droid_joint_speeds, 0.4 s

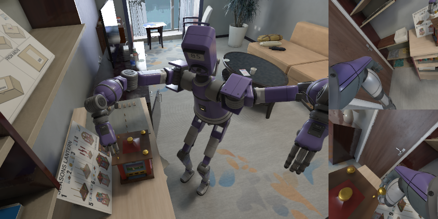R joints 130 26 -94 54 122 -68 -41, 649 -94 258, 1 0 -100, 41 91 1, 18, tips 15 32 123, 23 66 125, 6 64 124, -11 43 56. L joints 92 121 -37 106 115 -79 -4, 301 500 367, 0 0 -100, -100 0 0, 96, tips 15 12 123, 21 -106 124, 4 -106 125, -13 -107 122. Torso joints 422. Base. Camera 860 422 893, -57 -53 -63, -66 75 -4

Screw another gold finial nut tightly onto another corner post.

[-0.04, 0.01, 0.01, 0.01, 0.00, 0.03, -0.01, 0.97, 0.000, 0.000, 0.000, 0.000, 0.000, 0.000, 0.000, 0.000, 0.000, 0.000, 0.000, 0.000, 0.00, 0.00, 0.00, 0.00, 0.00, 0.00, 0.00, 0.00, 0.000, 0.000, 0.000, 0.000, 0.000, 0.000, 0.000, 0.000, 0.000, 0.000, 0.000, 0.000, 0.000, 0.000, 0.000, 0.000]
